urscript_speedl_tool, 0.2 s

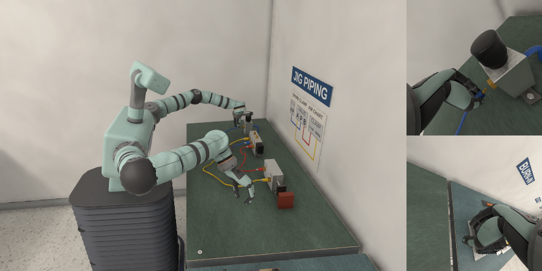R 102 567 670, -1 100 0, 75 0 -66, 25, tips 13 20 105, 17 58 105, 3 58 105. L 194 729 1583, 0 100 -1, 15 -1 -99, 9, tips 13 -27 104, 17 -48 106, 4 -49 104. Base. Camera 781, -2 44 90, 100 5 0

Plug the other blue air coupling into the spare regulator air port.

speedl(in_tool([0.000, 0.000, 0.000, 0.00, 0.00, 0.00]), a=5) # right
rq_move(178) # right
set_thumb([0.000, 0.000, 0.000]) # right
set_index([0.000, 0.000, 0.000]) # right
set_middle([0.000, 0.000, 0.000]) # right
speedl(in_tool([0.016, 0.004, -0.006, 0.00, 0.00, 0.00]), a=5) # left
rq_move(255) # left
set_thumb([0.000, 0.000, 0.000]) # left
set_index([0.000, 0.000, 0.000]) # left
set_middle([0.000, 0.000, 0.000]) # left
set_base([0.000, 0.000, 0.00])
